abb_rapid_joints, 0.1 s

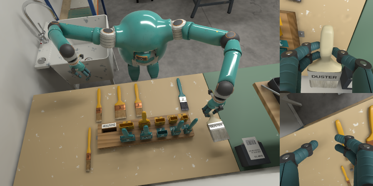R joints 128 131 -84 133 113 -100 -40, 286 -421 180, 1 0 -100, 33 94 0, 34, tips 0 -26 145, 12 25 146, -12 25 146. L joints 123 73 -95 79 103 -78 -56, 621 319 124, 15 2 -99, -6 100 1, 20, tips 0 18 144, 12 -19 146, -12 -18 146. Torso joints 397. Base. Camera 906 -91 1010, -48 2 -88, 12 99 -5
T_ROB_R: MoveAbsJ [127.6,131.3,-83.7,132.7,112.9,-99.6,-40.2], vmax, fine, tool0;
T_ROB_R: g_MoveTo 34.2;
T_ROB_R: Set_thumb [0.0,-26.1,145.0];
T_ROB_R: Set_index [11.5,24.9,146.1];
T_ROB_R: Set_middle [-11.5,25.4,146.2];
T_ROB_L: MoveAbsJ [122.7,72.8,-95.5,79.0,102.9,-78.2,-55.5], vmax, fine, tool0;
T_ROB_L: g_MoveTo 19.6;
T_ROB_L: Set_thumb [0.0,18.3,144.0];
T_ROB_L: Set_index [11.5,-18.9,145.6];
T_ROB_L: Set_middle [-11.5,-17.9,145.6];
Set_torso [397.5];
Set_base [0.0,0.0,0.0];

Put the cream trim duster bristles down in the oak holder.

T_ROB_R: MoveAbsJ [127.8,131.3,-83.3,132.6,113.0,-99.9,-40.2], vmax, fine, tool0;
T_ROB_R: Set_thumb [0.0,-25.4,145.1];
T_ROB_R: Set_index [11.5,25.0,146.1];
T_ROB_R: Set_middle [-11.5,24.7,146.1];
T_ROB_L: MoveAbsJ [129.2,81.4,-95.1,96.7,96.4,-75.9,-41.5], vmax, fine, tool0;
T_ROB_L: g_MoveTo 4.8;
T_ROB_L: Set_thumb [0.0,-1.2,135.2];
T_ROB_L: Set_index [11.5,-2.5,139.7];
T_ROB_L: Set_middle [-11.5,-2.7,139.7];
Set_torso [396.1];
Set_base [0.2,0.0,0.0];
